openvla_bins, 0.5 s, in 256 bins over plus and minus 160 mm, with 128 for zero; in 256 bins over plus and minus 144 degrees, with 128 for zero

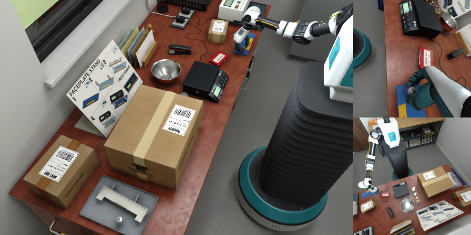R 409 -428 1899, 31 46 83, -84 55 0, 19, tips 15 28 124, 24 60 125, 7 64 125, -10 41 57, -22 41 52. Base. Camera 1284, -1 -62 -79

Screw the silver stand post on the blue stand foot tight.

128 126 129 128 159 167 12 128 128 128 128 128 128 128 128 128 128 129 128 128 128 128 128 128 128
